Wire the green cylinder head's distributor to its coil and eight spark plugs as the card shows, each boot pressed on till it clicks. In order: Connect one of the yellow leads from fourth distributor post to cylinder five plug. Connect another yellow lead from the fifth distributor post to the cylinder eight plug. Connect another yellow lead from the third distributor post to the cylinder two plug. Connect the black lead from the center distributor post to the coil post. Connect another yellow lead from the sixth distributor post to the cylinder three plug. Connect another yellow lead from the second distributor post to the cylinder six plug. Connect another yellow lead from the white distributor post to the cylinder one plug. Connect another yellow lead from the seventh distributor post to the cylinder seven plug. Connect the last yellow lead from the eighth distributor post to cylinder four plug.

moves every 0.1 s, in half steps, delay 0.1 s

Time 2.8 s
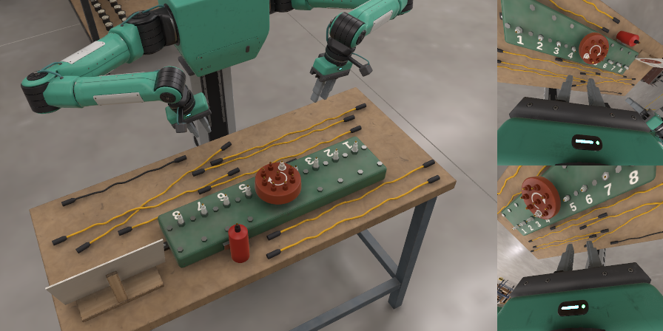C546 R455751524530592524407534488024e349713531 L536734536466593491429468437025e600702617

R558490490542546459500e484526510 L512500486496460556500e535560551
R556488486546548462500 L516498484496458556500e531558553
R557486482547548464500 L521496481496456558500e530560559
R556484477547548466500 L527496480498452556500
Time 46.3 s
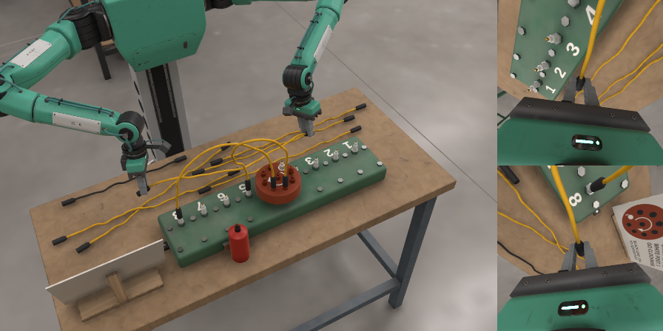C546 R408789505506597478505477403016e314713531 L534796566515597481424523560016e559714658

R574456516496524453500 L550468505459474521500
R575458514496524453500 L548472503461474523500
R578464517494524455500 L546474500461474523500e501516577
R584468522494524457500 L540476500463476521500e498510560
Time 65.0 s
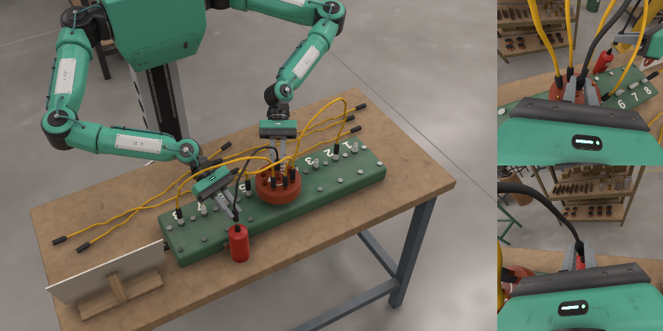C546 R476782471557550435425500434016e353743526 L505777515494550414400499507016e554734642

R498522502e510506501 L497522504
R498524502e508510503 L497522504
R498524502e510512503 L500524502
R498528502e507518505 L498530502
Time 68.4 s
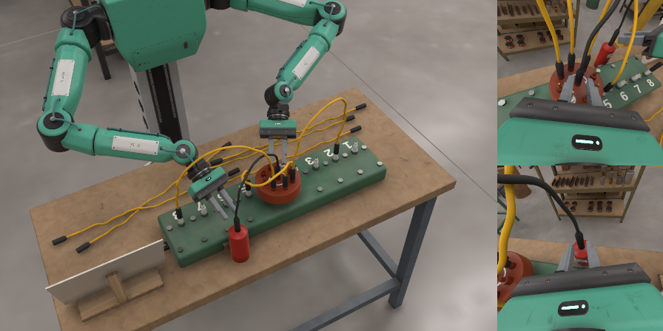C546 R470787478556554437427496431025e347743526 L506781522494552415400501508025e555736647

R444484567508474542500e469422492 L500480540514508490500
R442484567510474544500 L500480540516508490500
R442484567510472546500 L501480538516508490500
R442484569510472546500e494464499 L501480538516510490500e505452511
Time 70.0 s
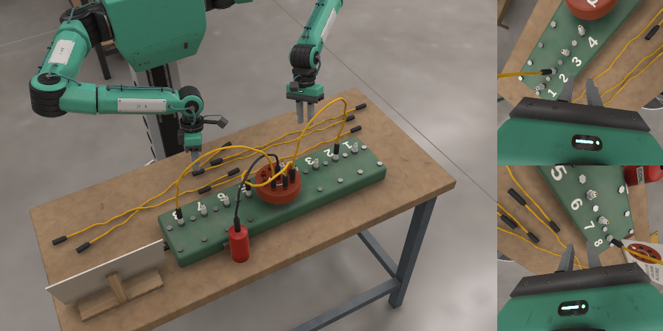C546 R444787524495597476511476403025e356711525 L532783565503595468420522555025e560710669

R513526540506484527500 L586532579540524471500e501494508
R513526540504482527500 L586530579540524471500e500494502
R513524538504482527500 L586526579540524471500e500498500
R513526538504484527500 L584528576538522473500e501508504
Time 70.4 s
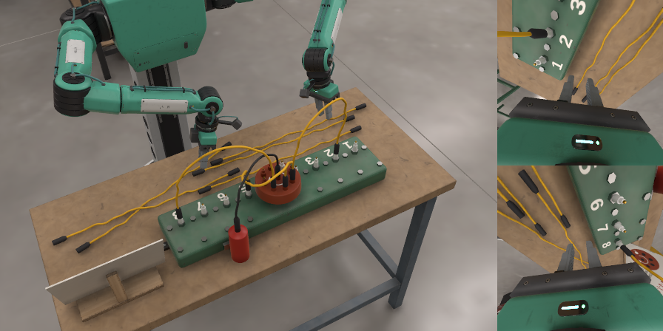C546 R447792532478595478527484405025e371713527 L550790582518598494435517574025e561709672

R511528536504484527500 L581530570536522473500e502520500
R510536530505486525500 L570536560534520476500e501524490
R508544517503488519500 L549546539527516481500e502532484
R503556506502490512500 L530556518518512486500e501536476
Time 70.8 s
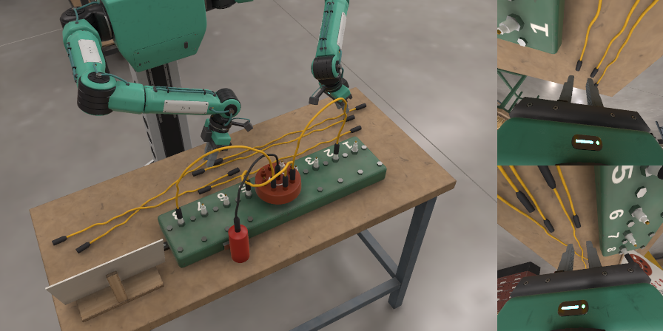C546 R450799539463590478540494408025e385717531 L567797596536592515450506586025e561712674

R500562498503494510500 L514562504512506489500e499534464
R499560494501496508500 L505556497507504493500
R499544496499496504500 L501542496
R498528498500498502500 L500526500502502498500
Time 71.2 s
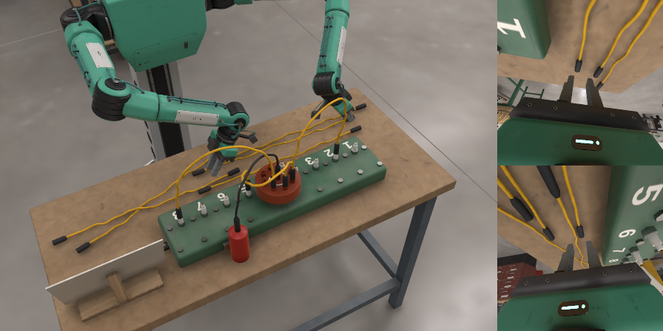C546 R451811539456587477545499411025e391725533 L572810598544587521455500589025e561719668

hold
hold
L498496500
hold
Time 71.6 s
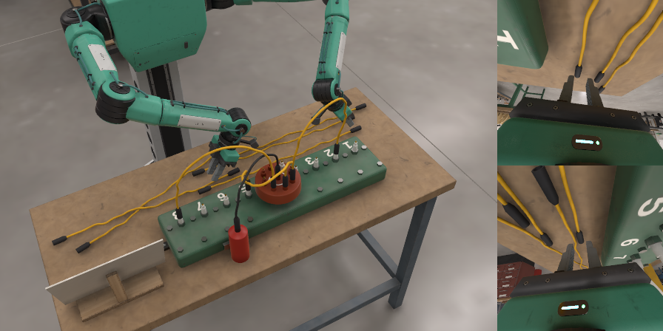C546 R451815539455586477546500411025e393727534 L572814598545587522456500590025e561720666

hold
R486504496500500500475e492498497 L500502502
R471508488e481498491 L504506503
R456512480e469500488 L508512503
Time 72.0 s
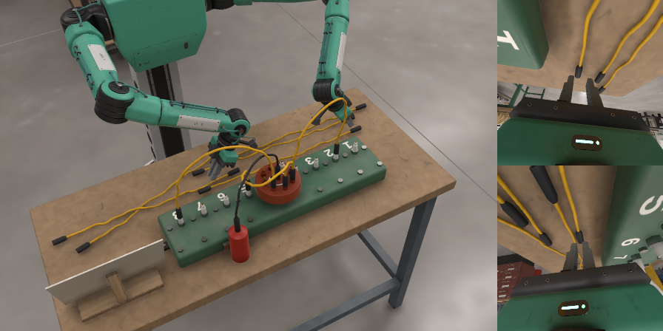C546 R450816538456587477546500411000e392727534 L572815598545587522456500590025e561721666

R447516474e462500485 L510516503498498498500
R443522474 L512522504
R446528478 L513526506
R462526483 L517526508
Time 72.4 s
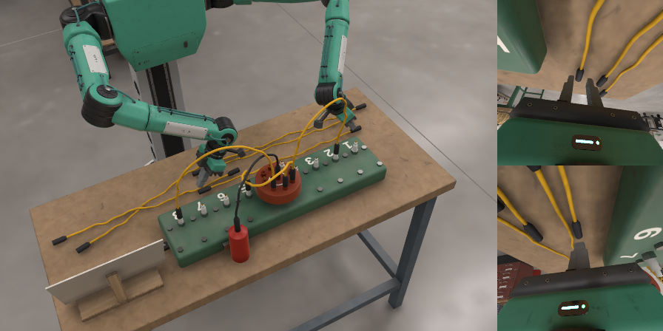C546 R439820533456587477546500411000e384727530 L575819599545586522455501589025e561722665

R477532491 L515530510
R489528494 L513528510
R494522499 L507522505
R496516501 L503516505
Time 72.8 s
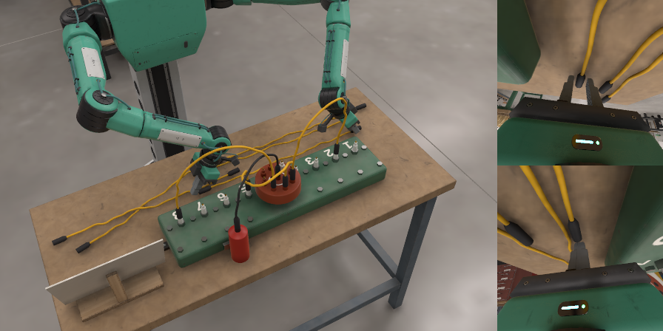C546 R435826531455587477546500411000e380730529 L579825600545587522455501589025e561725665

R498510502 L500508502
R498504500 L498502502
hold
hold
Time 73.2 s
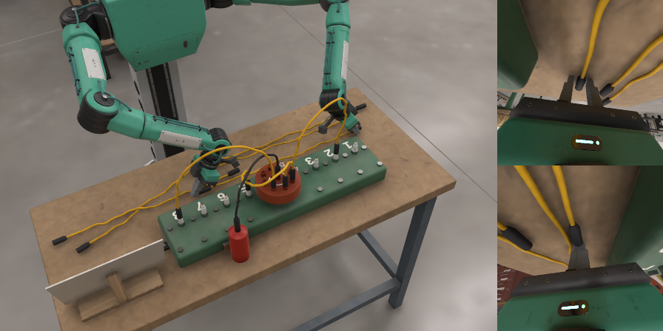C546 R435828531455586477546500411000e380732529 L579827600545586522455501589025e560726664

R498500500
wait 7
R498498500500500500523
hold
hold
hold
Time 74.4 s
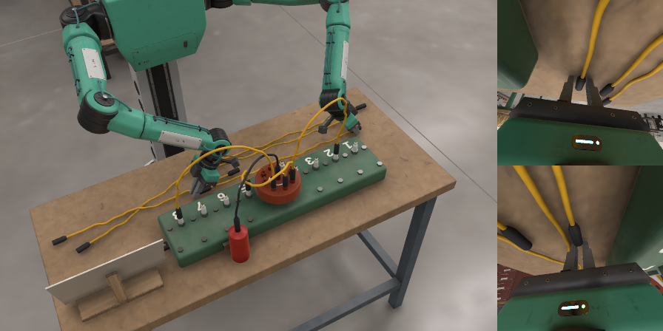C546 R435828531455586477546500411021e381732529 L579827600545586522455501589025e560726664

R500498502
R503498505
R509498507502500498500
R519498511
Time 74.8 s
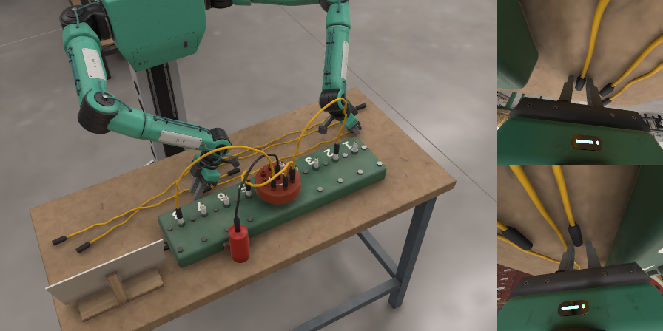C546 R436828531455586477546500411023e381732530 L579827600545586522455501589025e560726664

R524498513
R528498516
R528498518
R522498513
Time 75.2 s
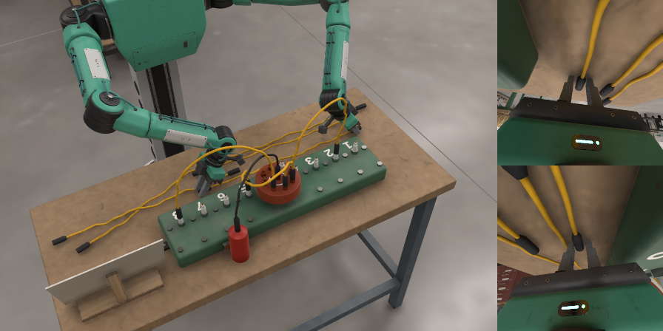C546 R441828534456587478546501411023e385733531 L579827600545586522455501589025e560726664

R517500510
hold
hold
hold
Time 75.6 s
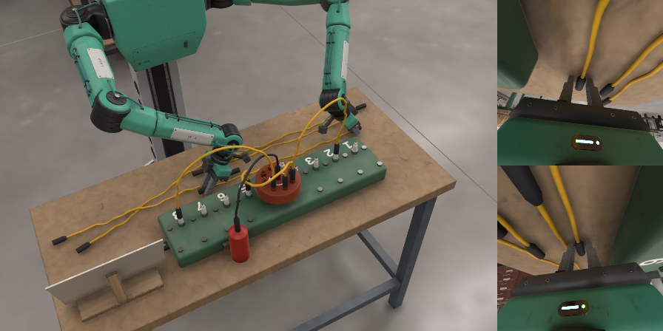C546 R445828536456587478546501411023e388734533 L579827600545586522455501589025e560726664

R498498502500500500477 L498502502500500500475
hold
hold
hold
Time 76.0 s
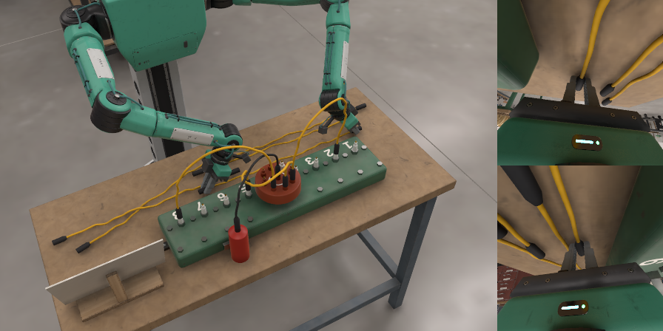C546 R444828536456587478546501411016e388734533 L579827600546586521455501589016e560726664

R500496500 L497500504
R500488500498500498500 L496492501500498502500
R502476502497504494500 L494478501497498504500
R501458504497508490500e487474492 L492456499491496507500
R501442504496512483500e474462486 L490440497486492510500
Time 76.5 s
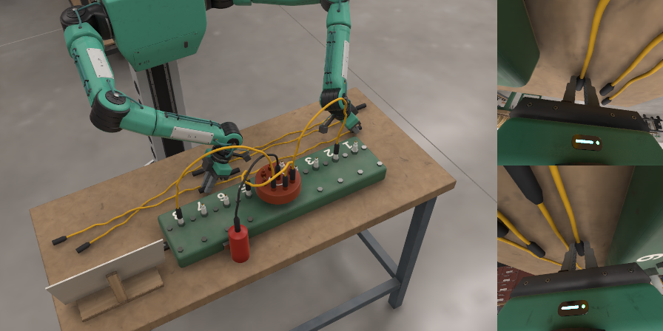C546 R445826536457587477545499411016e387733532 L579825600544587521455501589016e561725665

R504426501493516475500e464454483 L491432493480488513500
R503418496492522469500 L491432491475484517500
R503408492491526462500 L492428485469480520500
R501408490490530458500 L492430483464478523500
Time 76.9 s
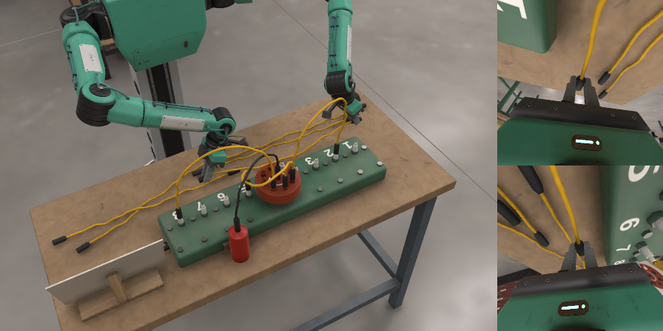C546 R446811536469593478533488406016e379723528 L578812599535593512447509585016e562721676

R504412488488532458500 L491434481464478525500
R506424487488532458500e443464492 L491444479464480525500
R510438485488530456500e446476495 L493456475464478523500e498500540
R513448482488530456500 L494464473464478523500e496496532
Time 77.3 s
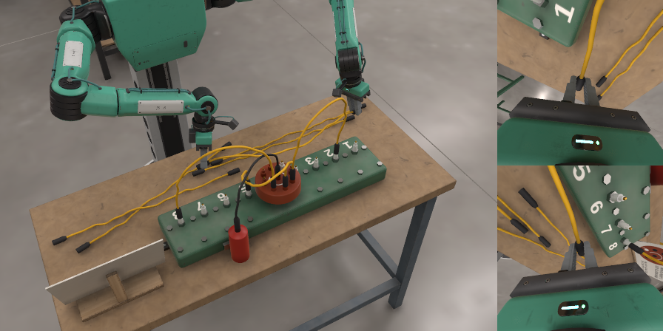C546 R448794533493596474506474404016e364714525 L576799595517598492433518572016e561719688

R513456480488530456500 L492466471462478523500
R515458478488530456500 L492468469462478525500
R517460478488530458500 L492470469464480525500
R519462478488532456500 L491472464464478523500
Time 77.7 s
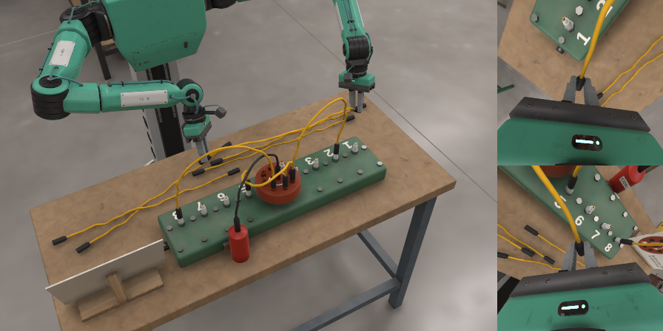C546 R451784529516592464475469408016e354713524 L576792588504595468419522554016e560720696

R523468481488530458500 L485476464464478523500
R530470484488530458500 L474476458465480521500
R547474494487528460500 L448480450467480522500
R562480507489526462500e550526501 L424484439469480520500
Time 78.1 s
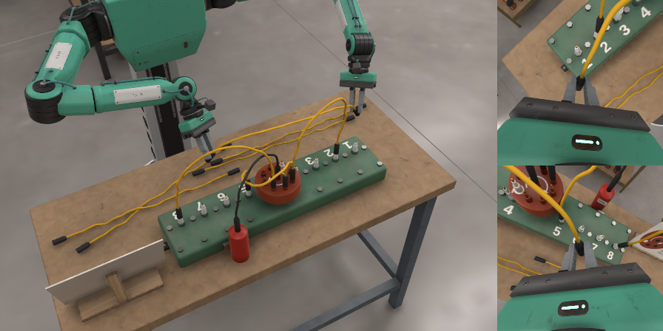C546 R457777524533580451446473420016e350717524 L573787580495583445408518536016e559721700

R574486516489526464500e574528504 L404488432469482520500
R580490521489524464500e583536510 L396488431471484518500e507500463
R582490521491524466500e587540514 L394490431473484517500e506494473
R577490513490522468500e582538519 L400490432473484517500e508518445
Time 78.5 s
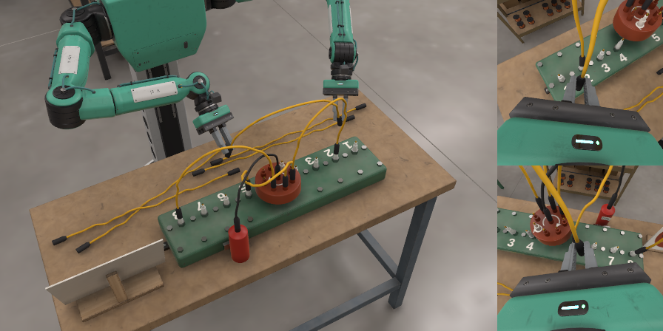C546 R472774527542566438427484434016e364723525 L555784567492568427403511520016e560722697

R563496497491518475500e564532517 L422498437478486515500e505538448
R552502477495512481500e544524514 L449504443484490512500e503542448
R540510459496508487500e527520510 L473508448489494507500e501536448
R534510446497504492500e515514506 L489510450494496503500
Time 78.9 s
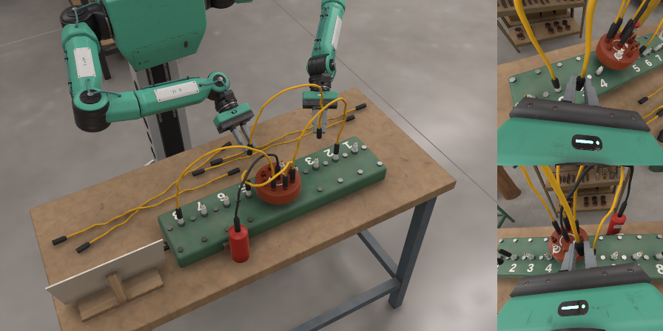C546 R487774526544554429417496445016e378730528 L539784553493555417401502510016e561728686

R530512444499504494500e513514506 L494512455494496501500
R525512449499504494500e513514506 L494512459496496501500
R519508464 L496508471496498501500
R511504477498500498500 L497504481498498502500
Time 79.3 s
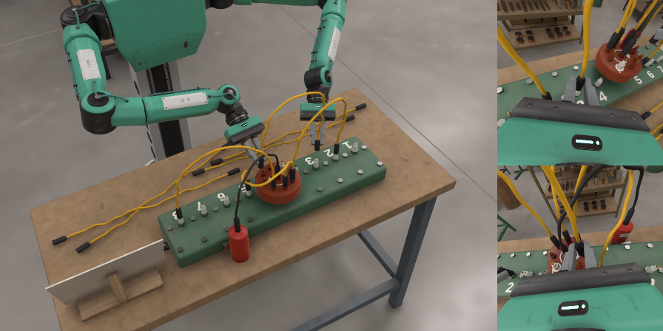C546 R494777515544551426414499448016e381732530 L538787543494551414400500507016e561733678

hold
hold
R496496501
hold
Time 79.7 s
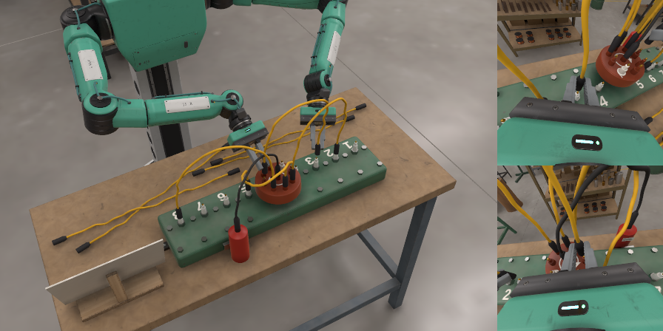C546 R496778512545550426415500448016e382733530 L538788541494550414400499507016e561735675

hold
L498500500
hold
hold
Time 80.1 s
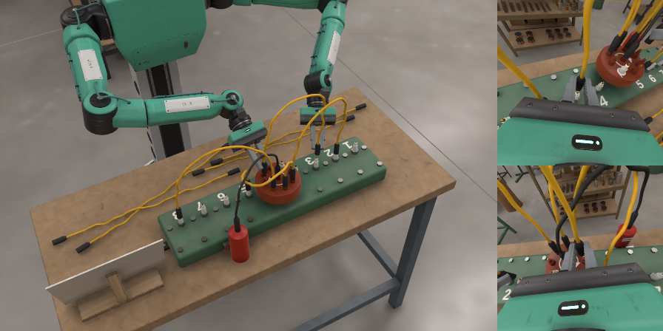C546 R496777512545550426414500448016e382733530 L538788541494550414400499507016e561735675

L496498501
hold
hold
L496498501
R496504499 L495504503
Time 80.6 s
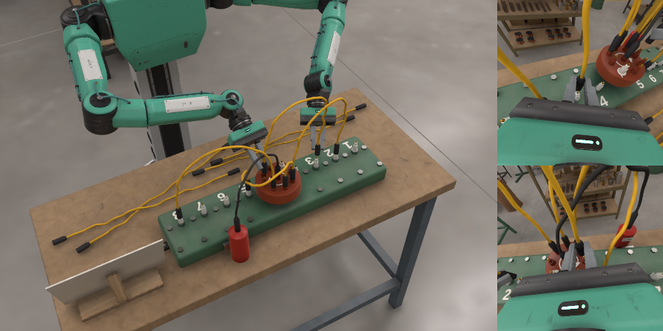C546 R496777512545550426414500448016e382733530 L538788541494550414400499507016e561735675

R496512499 L493510505498502498500
R494520499 L493516505
R494522499 L495518503
R496524499 L496520501
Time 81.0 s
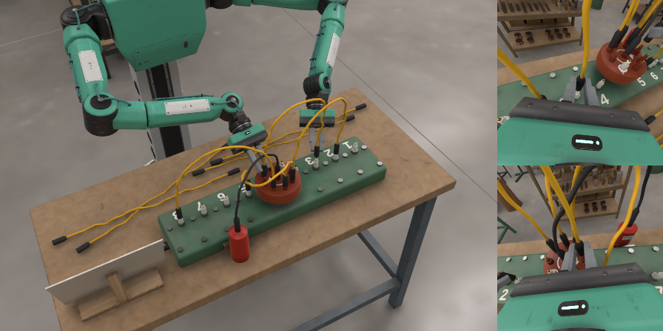C546 R496781512545550426414500448016e382735530 L537791541494550414400500508016e560737676

R496522501 L496520501
R498522502e507512505 L496522501
R498524502e509512505 L498524502
R498532500e507514505 L496530501
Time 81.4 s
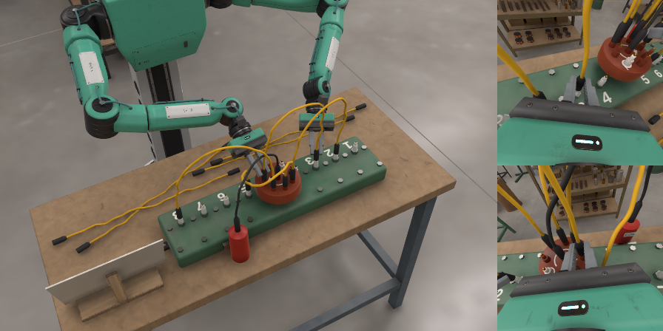C546 R496785512545549426414500448016e382738531 L537794541494549413400501507016e560740675

R498536500 L496536501
R498534500 L496536501
R498530498 L496530501
R498522498 L496522501
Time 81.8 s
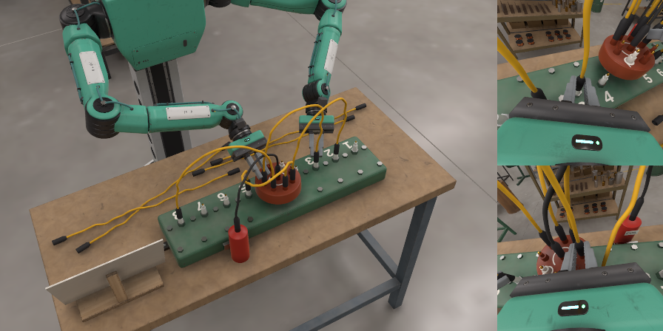C546 R496787512546547425414500448016e382739531 L537797541494547412400501507016e559743675

R498514498 L496514501
R498504500 L496504501
R496496499 L496496501
hold
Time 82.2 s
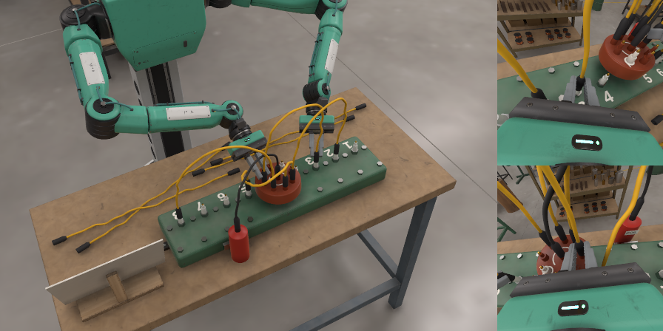C546 R496787512545549425414500448016e382739531 L537797541494549413400500507016e559742675

R496494499
hold
hold
hold
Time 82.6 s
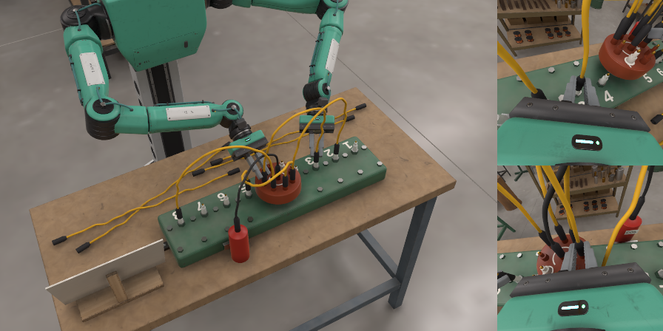C546 R496787512545550426415500448016e382739531 L537797541494550414400500507016e560741675

hold
hold
hold
hold
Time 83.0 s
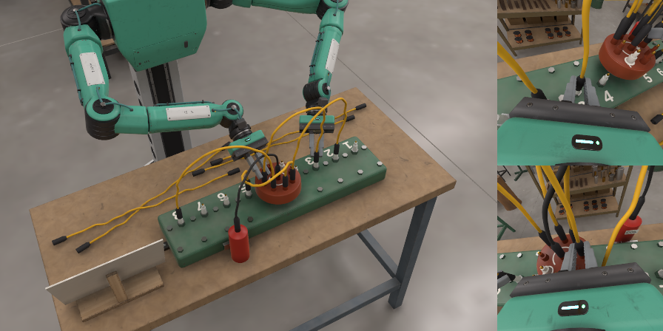C546 R496787512545550426415500448016e382739531 L537797541494550414400500507016e560741675

hold
R496496501500500500500
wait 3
R496496501500500500510 L496494501500500500510
R496496501500500500509 L496494501500500500509
L496496501
hold
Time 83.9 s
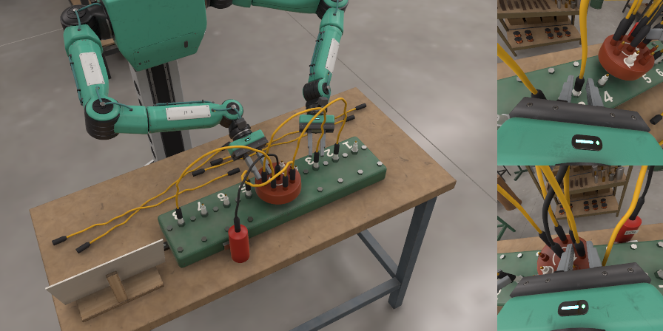C546 R495786512545551426415500448025e381738531 L537796541494550414400500507025e560740675

hold
R495498505 L499498508
R490494513498502498500 L498494516
R479486531500498502500 L498486532503502496500
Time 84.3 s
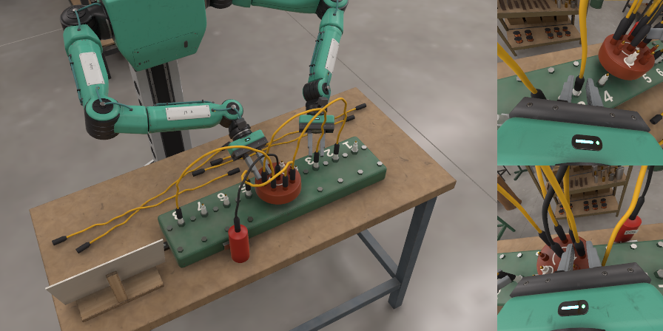C546 R495787512545551426415500448025e381738531 L537796542494550414400500507025e560741676

R466480554501494508500e485482492 L499480548509504495500
R451476566504488517500e474466486 L498474556517508490500
R436478570506482527500 L490474555524514485500
R416486549510478532500 L470482542529516482500
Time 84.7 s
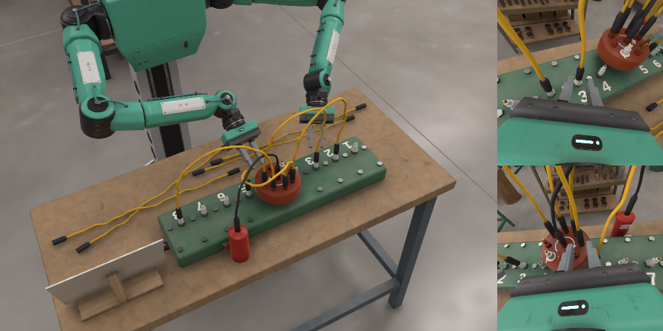C546 R489783521545554429417496444025e378735529 L538793550493556417401503510025e561733682

R398502520509476534500e418462479 L452496524531516482500
R384514492509474536500e400458480 L436506507531518482500e501476446
R378522477511474536500e389460485 L432510499531518482500e498476427
R375524473511476536500e390464493 L430512496531516482500
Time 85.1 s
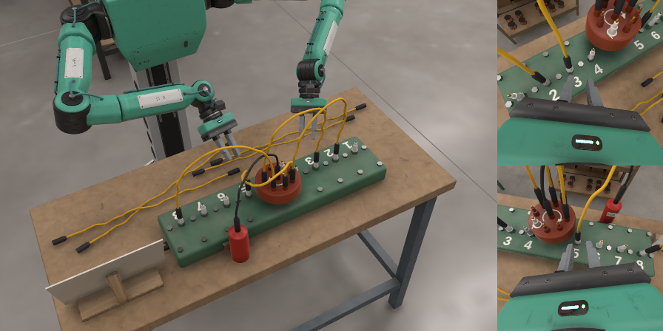C546 R469783527542568440431481430025e362726525 L529792556493572431404512524025e562725678

R371524472509476538500 L430512496531516482500
R371522472509474538500 L430510498529516482500
R373524472509474536500e401466513 L430510498529516480500
R375522473509476534500e409466518 L430510498529516482500
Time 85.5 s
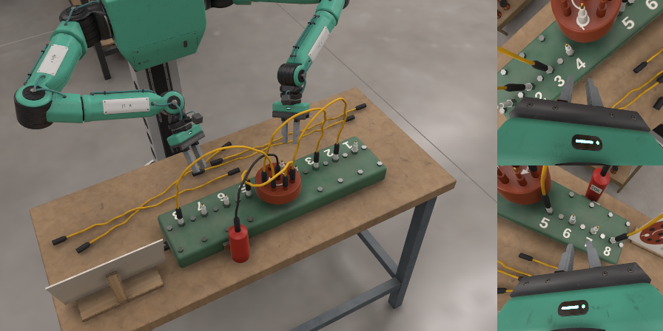C546 R443788521532582452452470418025e338720525 L515795555496586449409518538025e560722661

R373522472509476536500 L432510497529516482500
R371524472511476538500 L432512499531514482500
R373518470509476536500 L432506495529514482500
R371520470509476536500 L432510497529516482500e446482396
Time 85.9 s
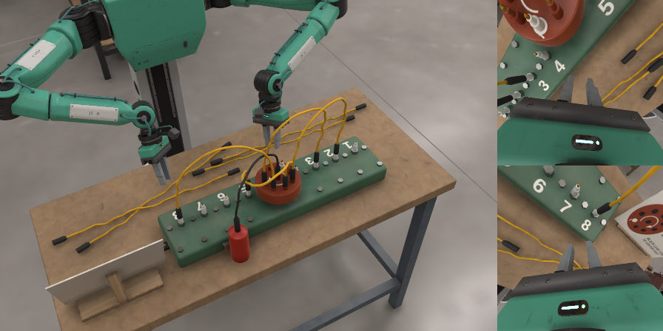C546 R417793515517591463476467409025e318714529 L501798554503595469417520552025e554718641

R371520470509474538500e438488528 L434510499531516482500
R373520472509474538500e446488527 L434506497529516482500
R373518472509474538500e448490527 L434506497529516482500
R371520472509476538500e450500527 L434508499529516482500
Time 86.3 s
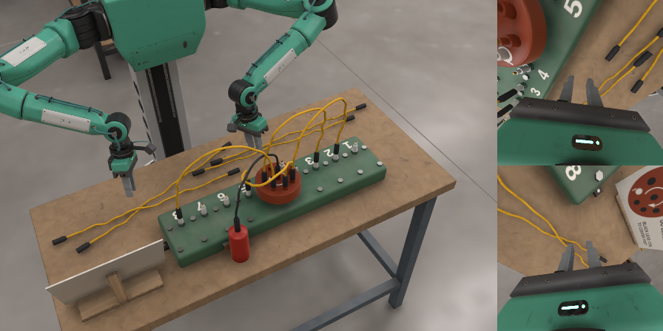C546 R390798508500596471501471404025e303712536 L486800553514598489426518565025e542714620

R373516468507476535500e456502526 L436506497529514482500
R373518470509476536500e458518526 L436506497529514482500
R373518470509474538500e456522528 L436506497529516482500
R383520474507476535500e469522522 L442510496528516484500
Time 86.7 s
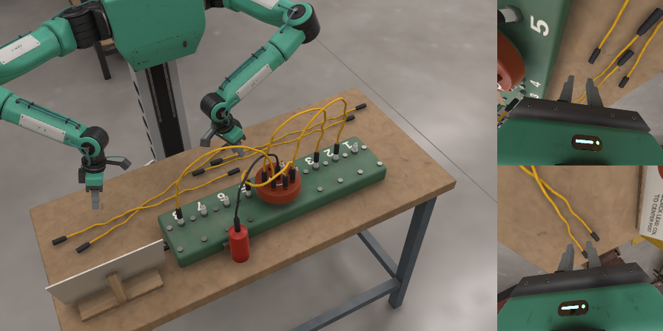C546 R363802501480595475525481405025e292713542 L472802552527596507436512576025e525714602

R395524473507478533500e478524515 L448514495526514485500
R424534477506480529500e496524501 L464528495522512487500
R456546484505484523500 L480542495517510490500
R486544488502490514500 L497544495511506493500
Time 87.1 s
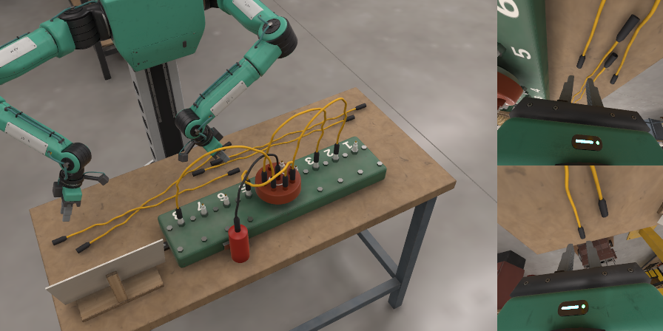C546 R341808495462590476543495410025e286718546 L461806550539589522445503584025e507718590

R499532494501494508500 L505536497505504497500
R502516500499496504500 L504520501502502498500
hold
hold
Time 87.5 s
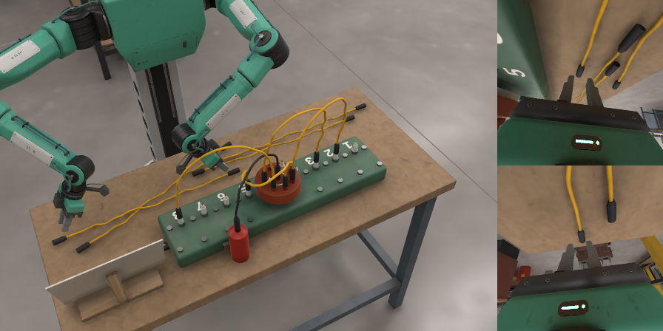C546 R339816493457587476549499413025e290720543 L461814549543587526448499586025e502725588

R502498502
hold
hold
hold
